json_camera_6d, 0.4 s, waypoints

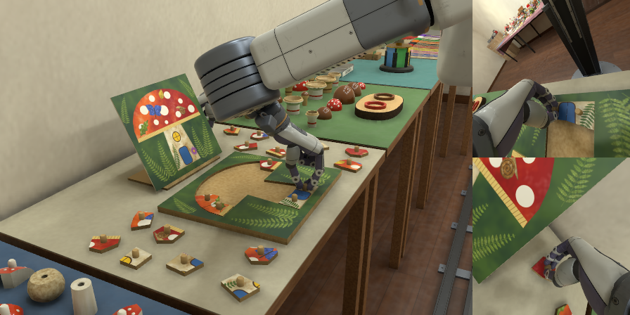R -96 -70 1381, 2 93 38, -99 -4 16, 4, tips 15 36 124, 24 55 125, 6 55 125, -10 41 62, -21 40 56. L 148 55 1041, 4 92 39, -100 5 -3, 4, tips 15 -37 124, 24 -58 125, 6 -54 126, -10 -41 61, -21 -40 55. Base. Camera 483, -2 -92 -38
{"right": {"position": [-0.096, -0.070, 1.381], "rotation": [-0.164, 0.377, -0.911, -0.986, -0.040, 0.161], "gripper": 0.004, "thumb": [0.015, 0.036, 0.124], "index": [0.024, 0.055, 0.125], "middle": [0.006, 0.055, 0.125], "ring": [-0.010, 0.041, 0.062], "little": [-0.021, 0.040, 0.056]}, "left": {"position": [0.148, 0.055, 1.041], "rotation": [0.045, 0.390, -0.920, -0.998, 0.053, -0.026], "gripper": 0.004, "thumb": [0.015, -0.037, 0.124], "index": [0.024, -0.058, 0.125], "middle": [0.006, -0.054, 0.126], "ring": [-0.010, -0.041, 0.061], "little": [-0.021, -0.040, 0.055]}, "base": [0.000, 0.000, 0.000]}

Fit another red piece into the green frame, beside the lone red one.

{"right": {"position": [-0.096, -0.078, 1.378], "rotation": [-0.173, 0.377, -0.910, -0.985, -0.044, 0.169], "gripper": 0.000, "thumb": [0.016, 0.040, 0.123], "index": [0.023, 0.053, 0.124], "middle": [0.006, 0.053, 0.125], "ring": [-0.010, 0.041, 0.062], "little": [-0.021, 0.041, 0.055]}, "left": {"position": [0.148, 0.055, 1.041], "rotation": [0.045, 0.390, -0.920, -0.998, 0.051, -0.027], "gripper": 0.000, "thumb": [0.015, -0.038, 0.124], "index": [0.023, -0.056, 0.125], "middle": [0.006, -0.052, 0.125], "ring": [-0.010, -0.041, 0.062], "little": [-0.021, -0.040, 0.055]}, "base": [0.000, 0.000, 0.001]}
